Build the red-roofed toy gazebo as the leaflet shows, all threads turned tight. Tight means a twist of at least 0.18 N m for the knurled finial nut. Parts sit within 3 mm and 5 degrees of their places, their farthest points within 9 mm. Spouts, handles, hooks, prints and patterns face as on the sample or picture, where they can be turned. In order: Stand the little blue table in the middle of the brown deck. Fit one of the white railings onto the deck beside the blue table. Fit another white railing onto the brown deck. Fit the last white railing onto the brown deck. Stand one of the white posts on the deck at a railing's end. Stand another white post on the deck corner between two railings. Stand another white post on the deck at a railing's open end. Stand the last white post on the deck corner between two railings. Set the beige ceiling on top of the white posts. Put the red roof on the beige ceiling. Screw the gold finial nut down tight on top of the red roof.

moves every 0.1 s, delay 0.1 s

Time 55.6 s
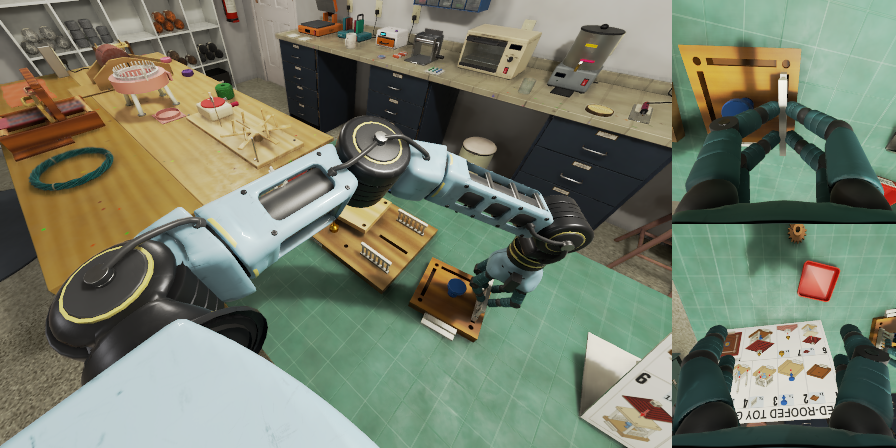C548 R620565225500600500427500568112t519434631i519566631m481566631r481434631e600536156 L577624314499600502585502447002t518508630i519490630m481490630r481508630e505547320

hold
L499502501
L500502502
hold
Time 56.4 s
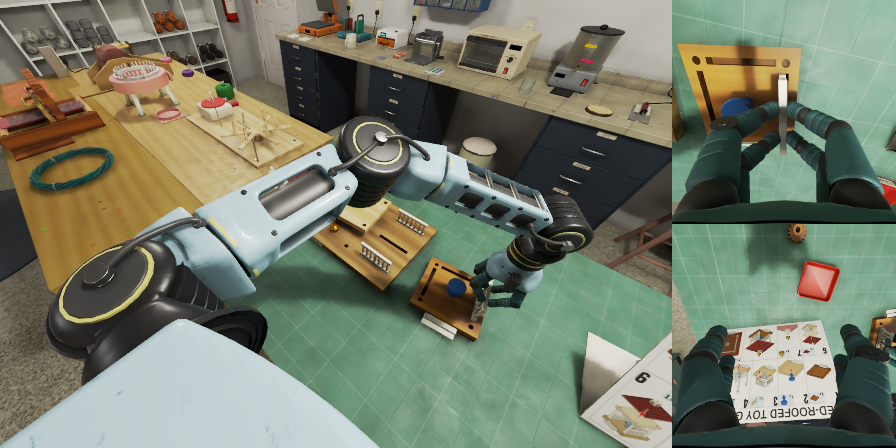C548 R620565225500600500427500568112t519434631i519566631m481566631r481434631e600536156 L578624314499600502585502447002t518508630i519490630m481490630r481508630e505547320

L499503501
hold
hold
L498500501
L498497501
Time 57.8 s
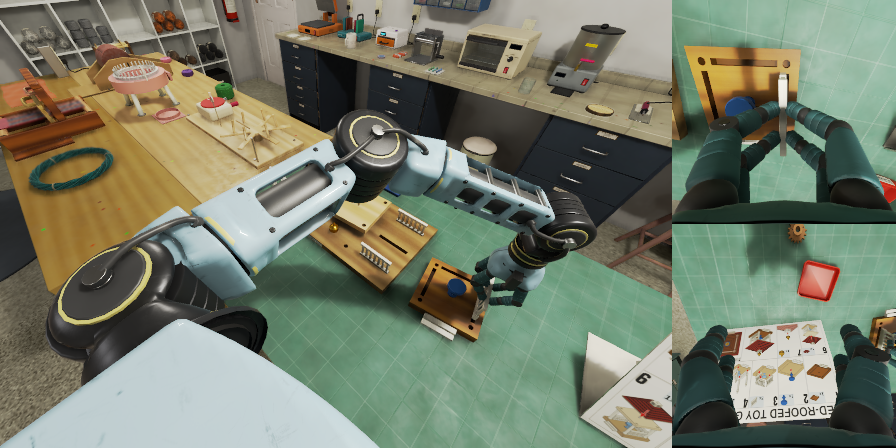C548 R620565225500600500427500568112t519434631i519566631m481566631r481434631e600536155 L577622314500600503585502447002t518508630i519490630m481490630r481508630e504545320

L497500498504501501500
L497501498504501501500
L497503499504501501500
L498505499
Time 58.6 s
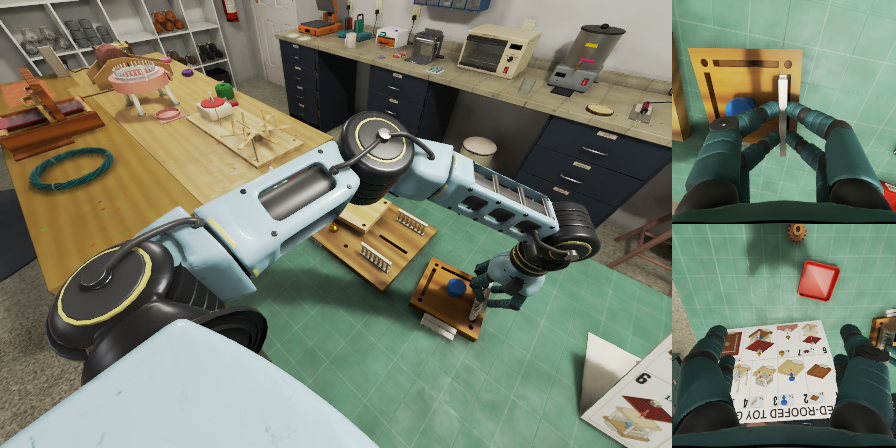C548 R620565225500600500427500568112t519434631i519566631m481566631r481434631e600536155 L577624313498600508584506446002t518508630i519490630m481490630r481508630e505545318

L496500496
hold
L499502501498500501500
L500503503495500503500
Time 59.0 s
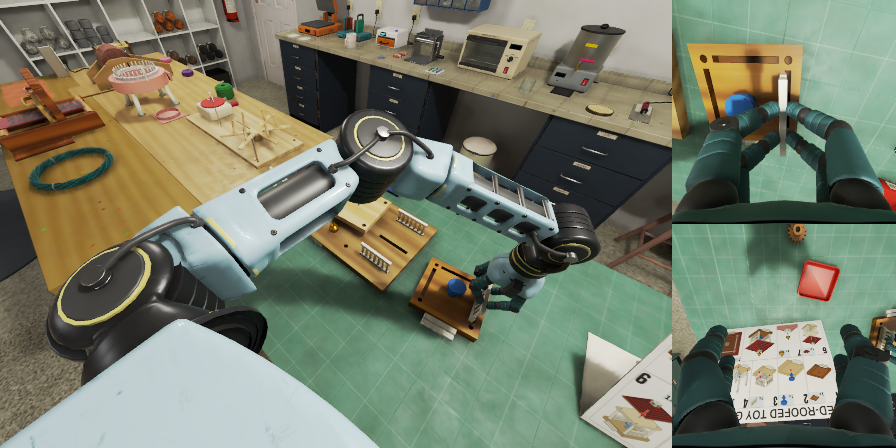C548 R620565225500600500427500568112t519434631i519566631m481566631r481434631e600536156 L576624312498600508584506446002t518508630i519490630m481490630r481508630e505545319

L500504503494500503500
L500504502496500503500
hold
hold
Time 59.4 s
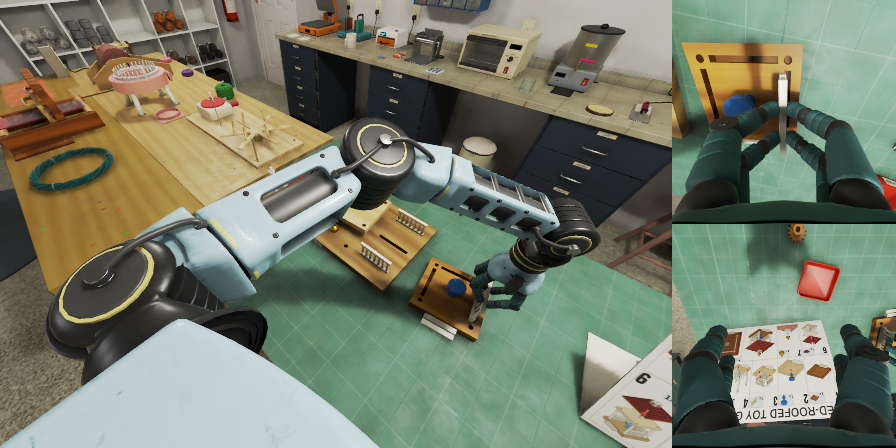C548 R620565225500600500427500568112t519434631i519566631m481566631r481434631e600536156 L577624313495600503584506445002t518508630i519490630m481490630r481508630e506547318

hold
hold
L497502500
L497501499
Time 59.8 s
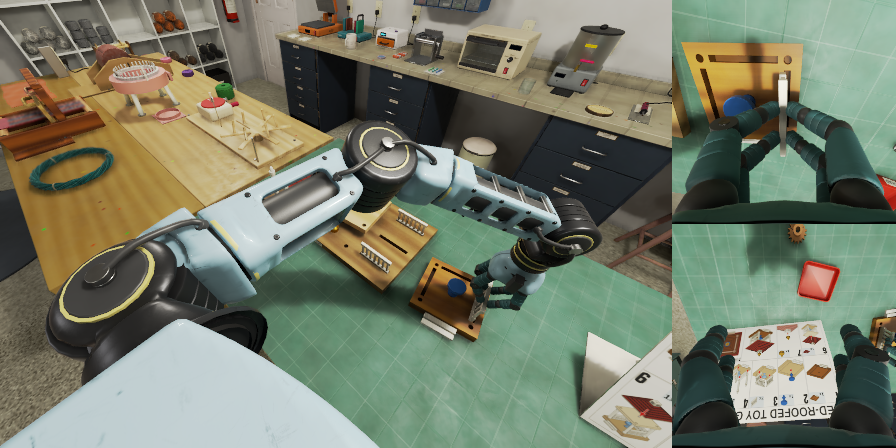C548 R620565225500600500427500568112t519434631i519566631m481566631r481434631e600536156 L577624313494600503584506445002t518508630i519490630m481490630r481508630e507548318

hold
L497502499
hold
L497503499
hold
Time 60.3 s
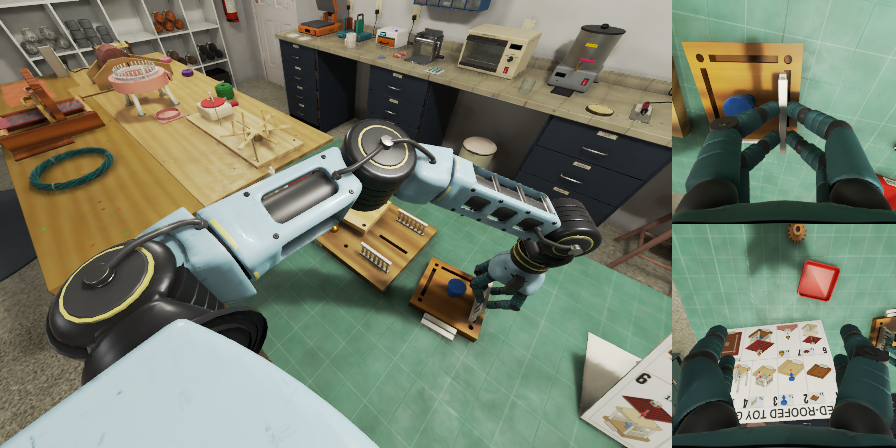C548 R620565225500600500427500568112t519434631i519566631m481566631r481434631e600536156 L577624313494600503584506445002t518508630i519490630m481490630r481508630e506547318

L498503500499500500500
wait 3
L498504500t500480490i500532479m500532479r500467476
L499506501t500474484i500540469m500540468r500460465
L499508501t500473483i500540468m500540467r500459464
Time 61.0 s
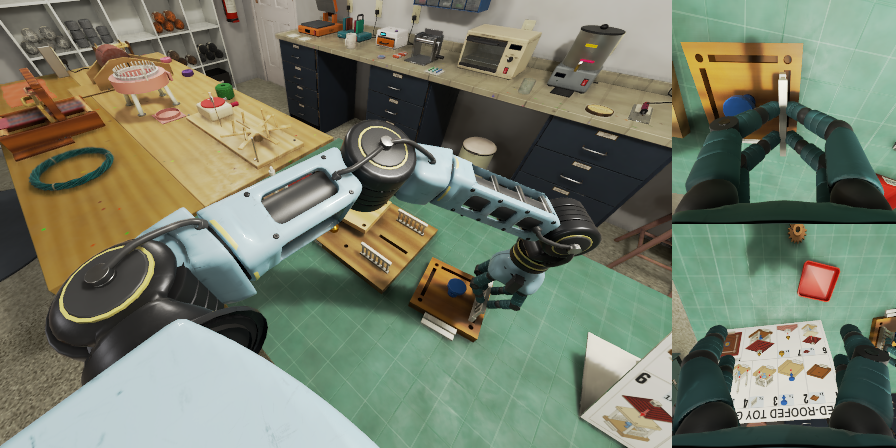C548 R620565225500600500427500568112t519434631i519566631m481566631r481434631e600536156 L577624313494600502584506445001t518508630i519490630m481490630r481508630e506548318

L499510502
L498513502
L498515502t500472481r500460466
L498517502
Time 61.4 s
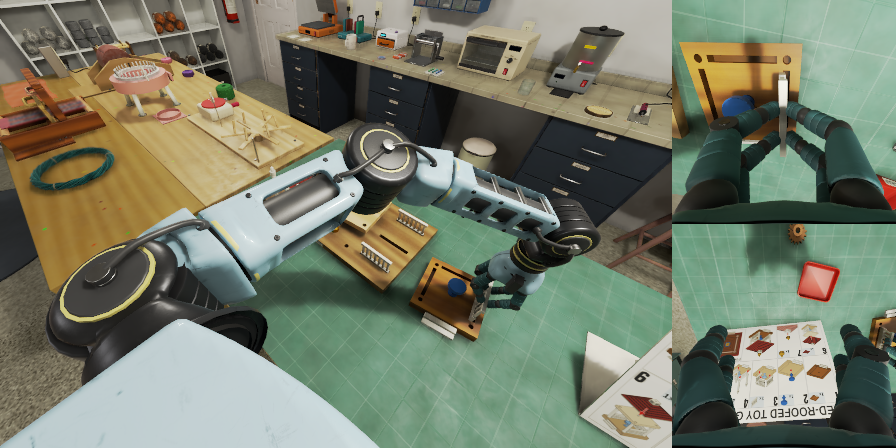C548 R620565225500600500427500568112t519434631i519566631m481566631r481434631e600536157 L578625314495600503584506445001t518507630i519490629m481491629r481507630e508548318

L498519502
L500501502500500500500
hold
hold
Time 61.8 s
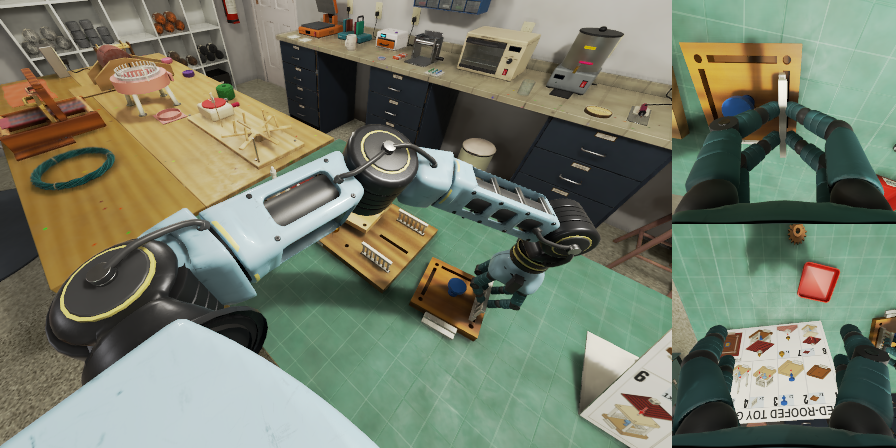C548 R620565225500600500427500568112t519434631i519566631m481566631r481434631e601536157 L578625314495600503583506445001t518507629i519490630m481491629r481507630e508549318

hold
hold
hold
hold
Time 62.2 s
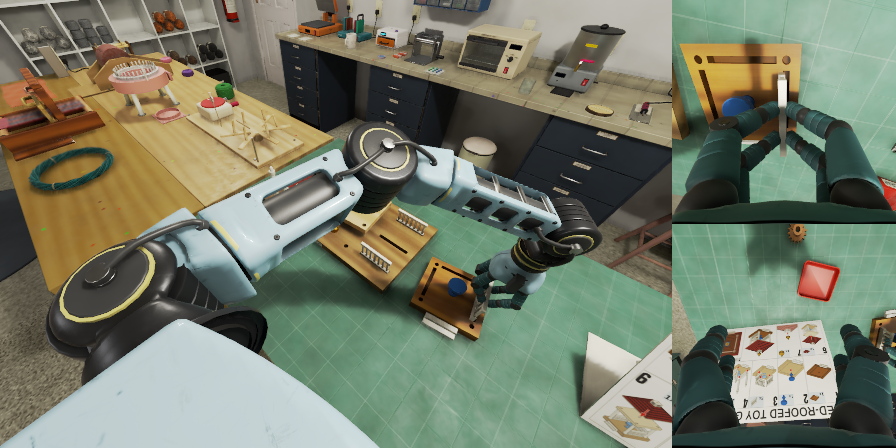C548 R620565225500600500427500568112t519434631i519566631m481566631r481434631e600536156 L578624313495600503584506446001t518507629i519490630m481491629r481507630e507548317

Lt500473482m500539469r500461467
hold
Li500539469m500538470r500461468
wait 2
L498501500
L498500500
Lt500474483i500538470m500538471r500462469
L498499499501500499500
L498499499502500498500
L497499498503500498500
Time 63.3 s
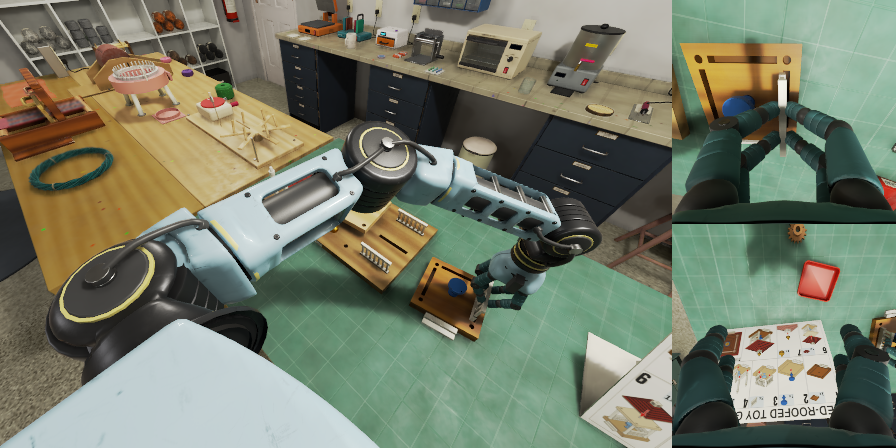C548 R620565225500600500427500568112t519434631i519566631m481566631r481434631e600536156 L577624313495600503584506445001t518507629i519490630m481490630r481507630e506548317

L497499499503499498500
L497499499
L498499499502500498500
L498499499503500498500
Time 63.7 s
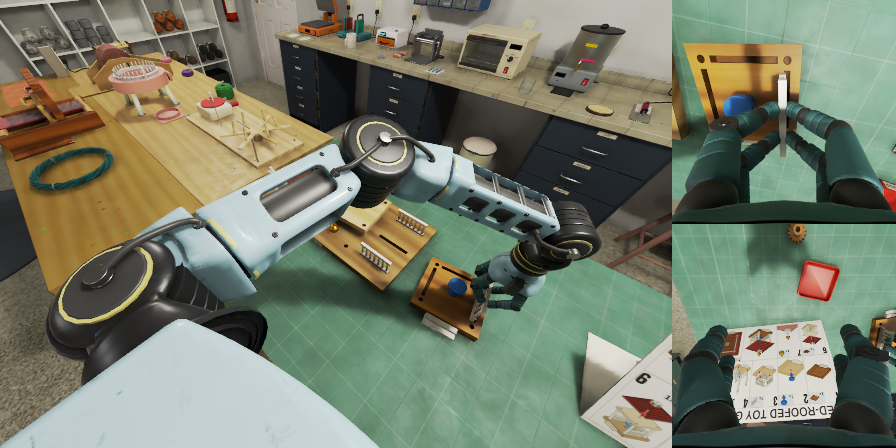C548 R620565225500600500427500568112t519434631i519566631m481566631r481434631e600536156 L577624313497600506584506446001t518507629i519490630m481490630r481507630e506546318

L498499499
L498498499503500499500
L498498499503500498500
L498499499
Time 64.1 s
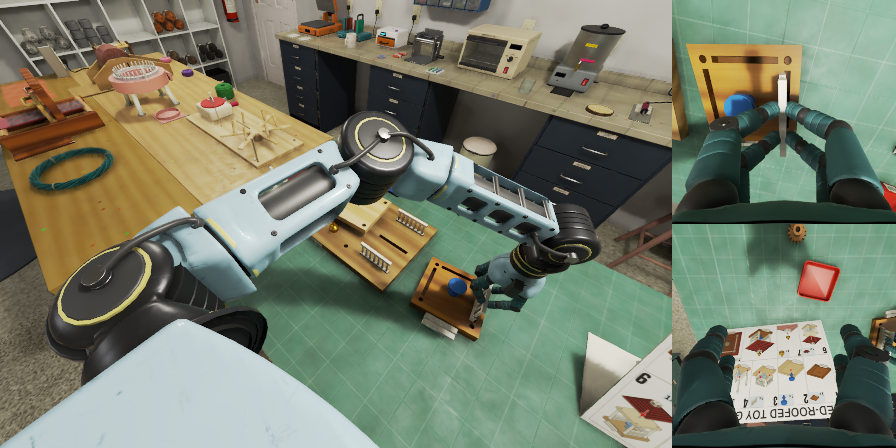C548 R620565225500600500427500568112t519434631i519566631m481566631r481434631e600536156 L577624313498600509584506446001t518507629i519490630m481490630r481507630e505545319

L498501499
L498502500
hold
hold
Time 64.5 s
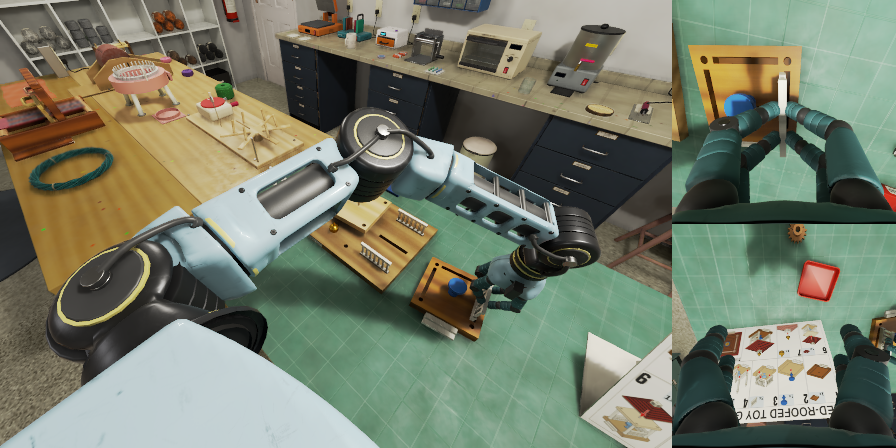C548 R620565225500600500427500568112t519434631i519566631m481566631r481434631e600536156 L577624312500599511584506446001t518507629i519490630m481490630r481507630e505544319

L499503500t500473482i500540468m500539468r500461467
L499504501
L499506502
L499508502
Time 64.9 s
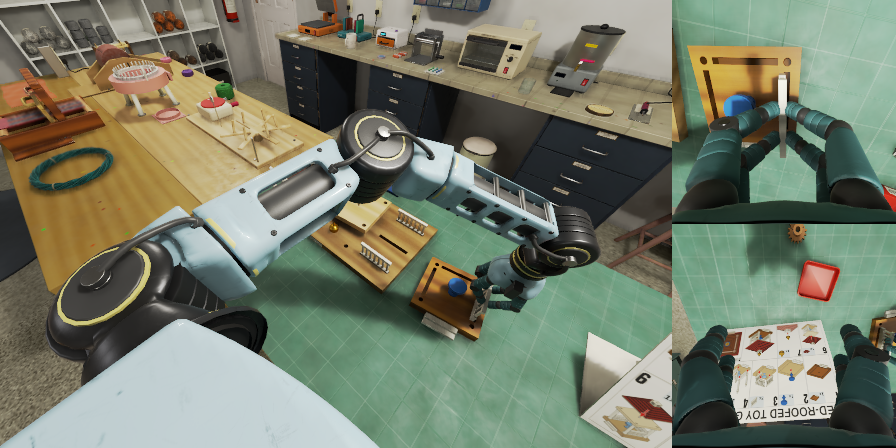C548 R620565225500600500427500568112t519434631i519566631m481566631r481434631e600536156 L577624313500599511584506447001t518507629i519490630m481490630r481507630e505545319

L499509501
L498511500
L498512500
L498513499
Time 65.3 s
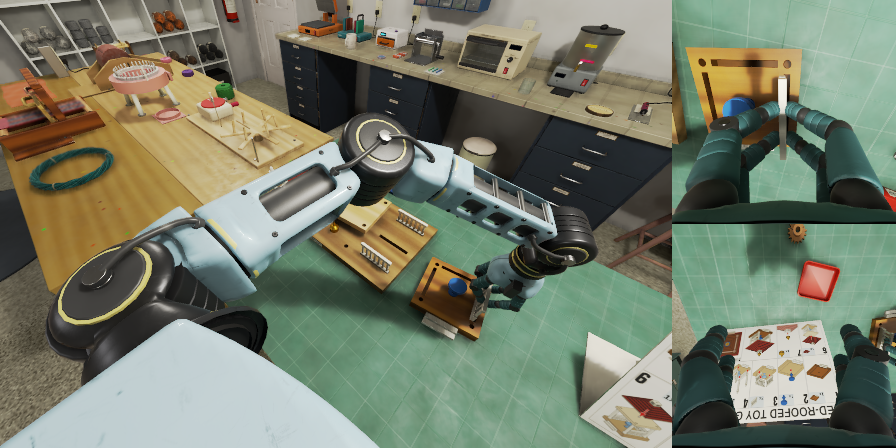C548 R620565225500600500427500568112t519434631i519566631m481566631r481434631e600536156 L578625314500599510584506447001t519507629i519490630m481491629r481507630e506546319

L497514499
L499500501500500500500
L498500500500500500500
hold
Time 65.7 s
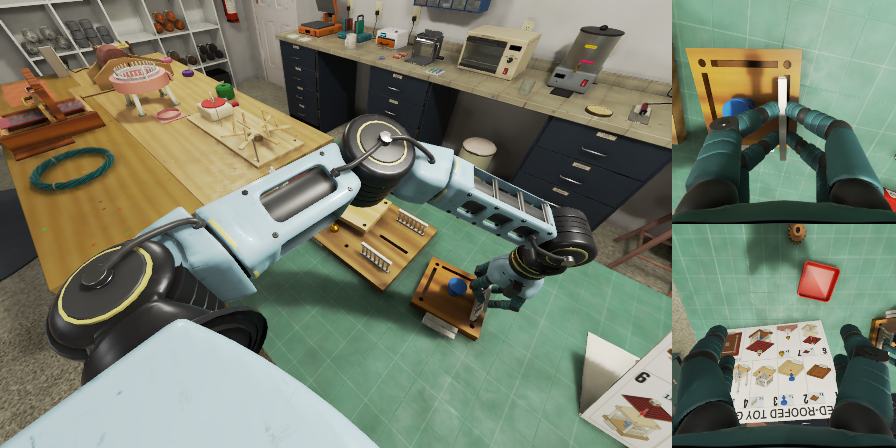C548 R620565225500600500427500568112t519434631i519566631m481566631r481434631e600536156 L578625314500599510584506447001t519507629i519490630m481490629r481507630e506546319

hold
hold
hold
L498501499
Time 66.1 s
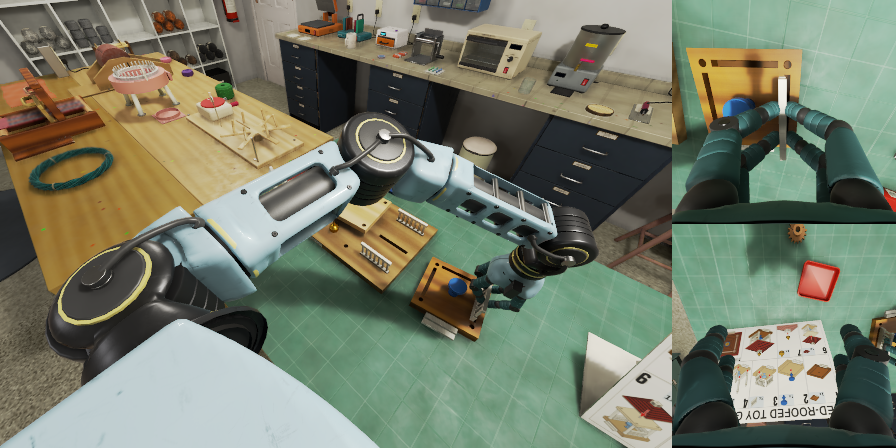C548 R620565225500600500427500568112t519434631i519566631m481566631r481434631e600536156 L577625313500599511584506447001t519507629i519490630m481490629r481507630e505546319

L497501498501500500500t500476485i500536474m500535475r500465473
L497502498502500500500t500483490i500527484m500527484r500473483
Lt500494498i500510496m500510496r500490496
Lt500501500i500499500m500499500r500501500
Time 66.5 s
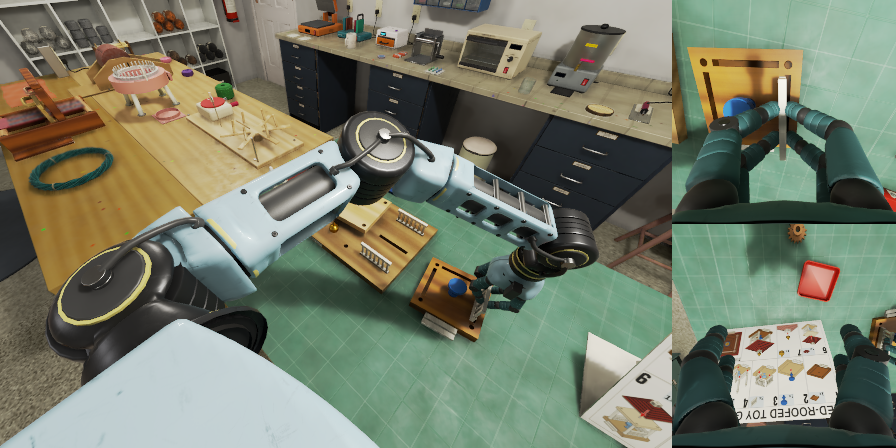C548 R620565225500600500427500568112t519434631i519566631m481566631r481434631e600536156 L577625313500599512584507447001t519507629i519490630m481490630r481508630e505545318

Lt500503500i500497500m500497500r500503500
Lt500505500i500495500m500496500r500505500
Lt500511500i500490500m500490500r500512500
Lt500511501m500490501
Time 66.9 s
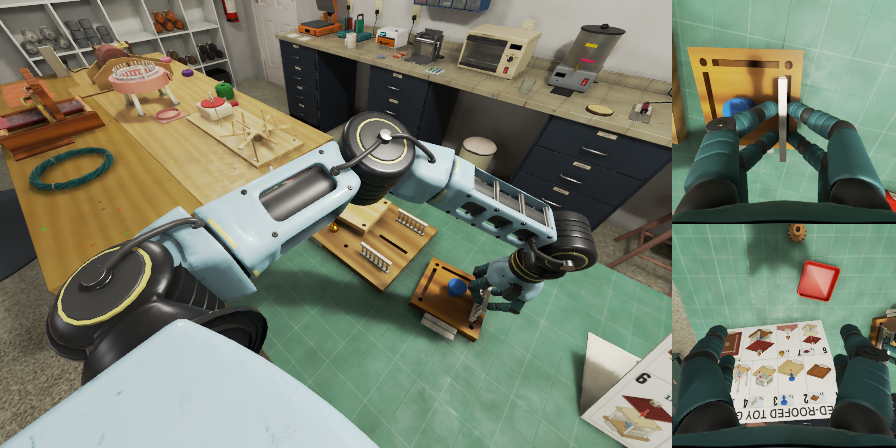C548 R620565225500600500427500568112t519434631i519566631m481566631r481434631e600536156 L577625313499599512584507447010t519512630i519486630m481486630r481512630e505545318

Li500495501m500494501r500508501
Lt500503501
hold
L498498500
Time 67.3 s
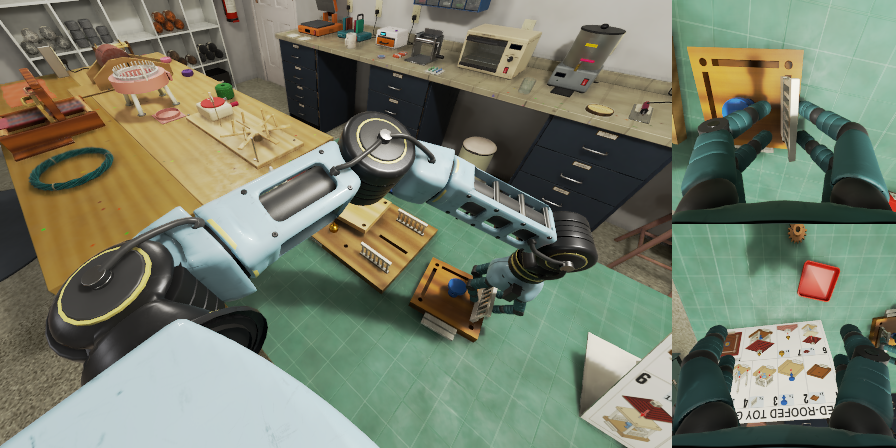C548 R620565225500600500427500568112t519434631i519566631m481566631r481434631e600536156 L577625313500599512584507447026t519521631i519479631m481479631r481521631e505545318

L498493500
L498488500
L498485500
L498486500t500495500i500506500m500505500r500495500
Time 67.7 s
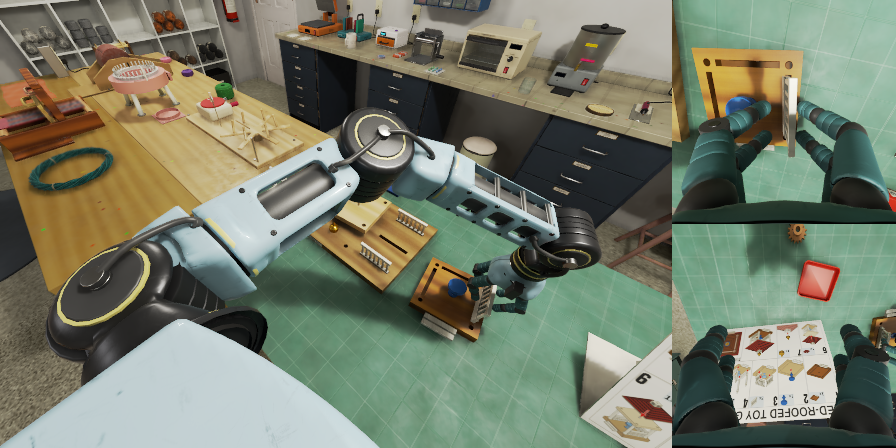C548 R620565225500600500427500568112t519434631i519566631m481566631r481434631e599536155 L577623313500599512584507447026t519521631i519479631m481479631r481521631e505544319

L499491500498500499500
L499495501497500499500t500495500i500506500r500495500
L499498501496500500500t500495500i500506500m500505500r500495500
L499499502495500500500t500495500i500506500m500504500r500495500
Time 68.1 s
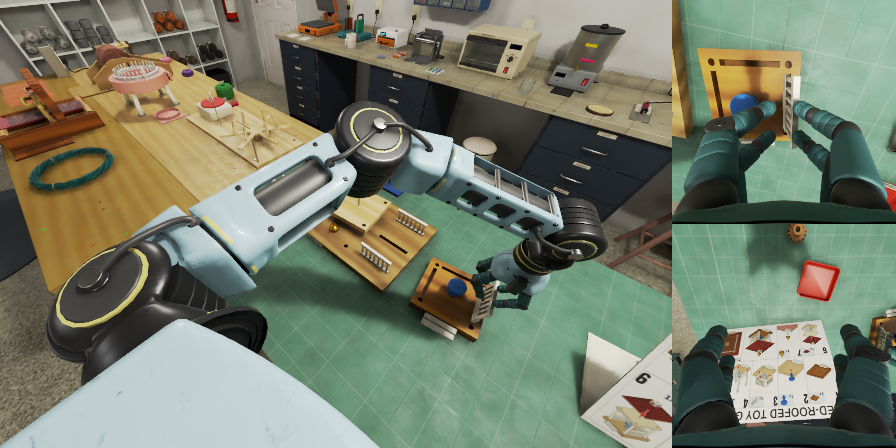C548 R620565225500600500427500568112t519434631i519566631m481566631r481434631e600536156 L577620313500599510584505447015t519516631i519485631m481483631r481517631e504543319

L499500501495500500500t500495500i500506500m500505500r500495500
L499500502495500500500t500495500i500506500m500505500r500495500
L499500501495500500500t500495500i500506500m500505500r500495500
L498499501495500500500t500495500i500505500m500505500r500495500
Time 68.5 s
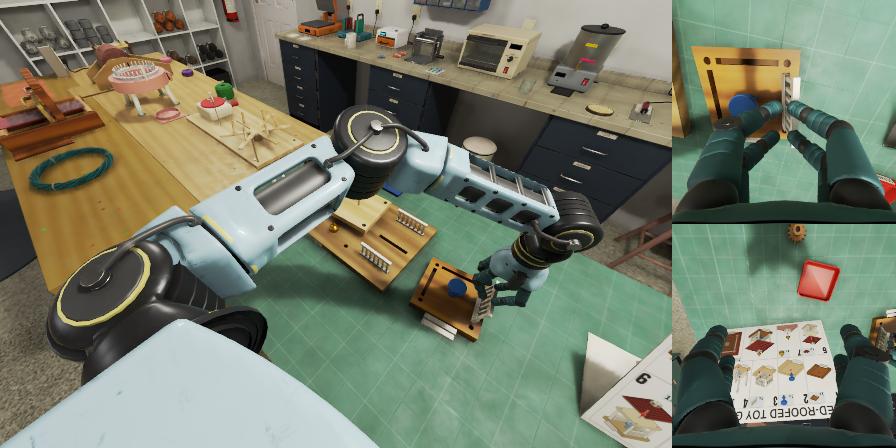C548 R620565225500600500427500568112t519434631i519566631m481566631r481434631e600536155 L577620313500600504584502446002t519510631i519491631m481489631r481511631e503544320

L498499501t500495500m500505500r500495500
L498500501m500505500r500495500
L498503500t500497499i500505498m500502499r500497499
L499507500t500495498i500508497m500505498r500494498
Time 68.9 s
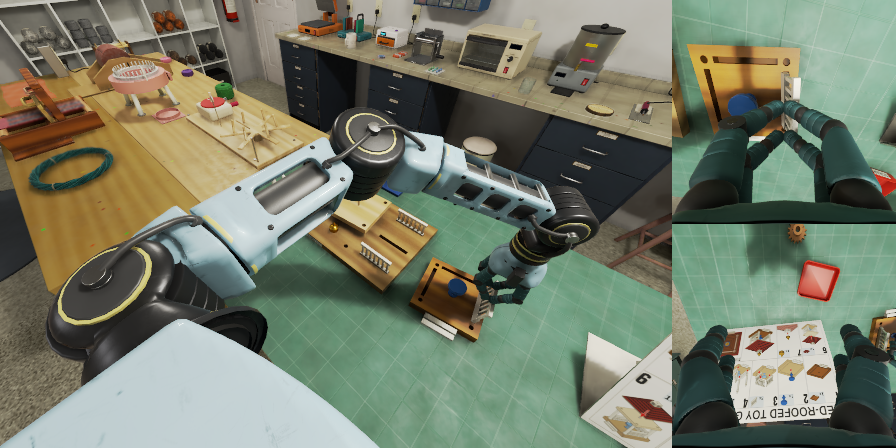C548 R620565225500600500427500568112t519434631i519566631m481566631r481434631e600536155 L577620313500600501584500446000t519506632i519493632m481493631r481507632e503545321

L499508500
L499508500t500495498i500508497m500505498
L498508500t500493497i500511495m500509496r500491496
L498508500t500487494i500519490m500517492r500483491
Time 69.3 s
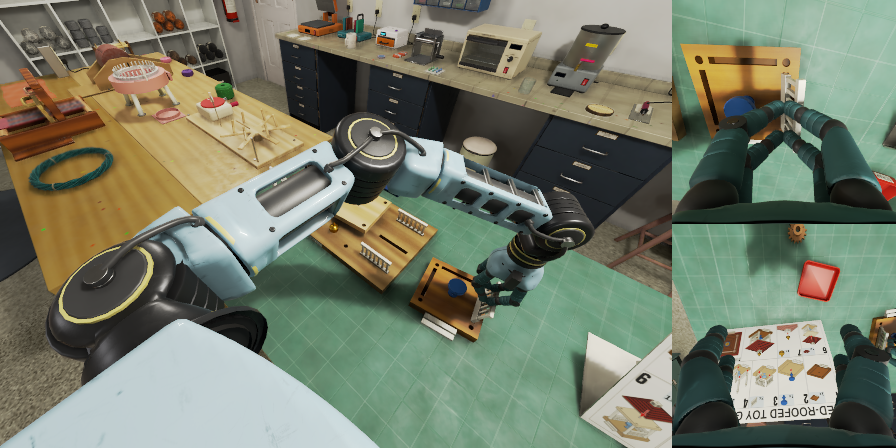C548 R620565225500600500427500568112t519434631i519566631m481566631r481434631e600536155 L577623313500600501584501446000t519506632i519494632m481493631r481506631e503547320

L498508500t500483491i500525485m500523487r500477486
L498507500t500485491i500523486m500521488r500479487
L498507500t500486493i500522488m500519490r500481489
L499507500t500485492i500525485m500522487r500478487
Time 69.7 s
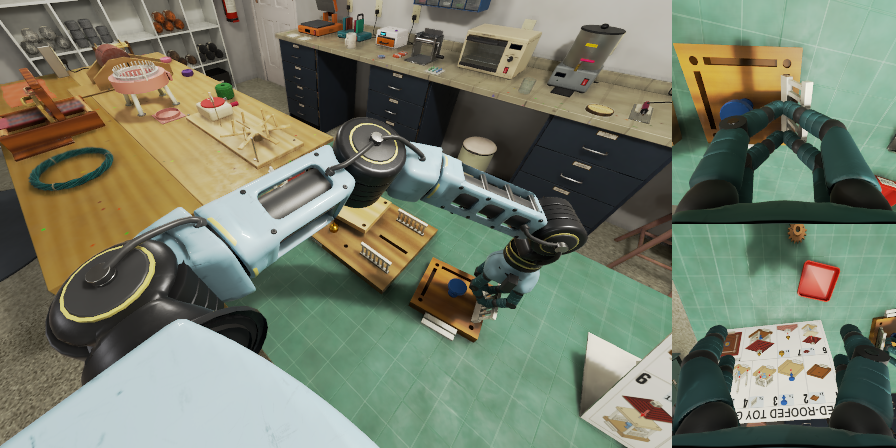C548 R620565225500600500427500568112t519434631i519566631m481566631r481434631e600536155 L577626314500600501584501446000t519504631i519494632m481494631r481505631e504548320

L499507500t500484491r500477486
L499507500
L498505500500500500500
hold
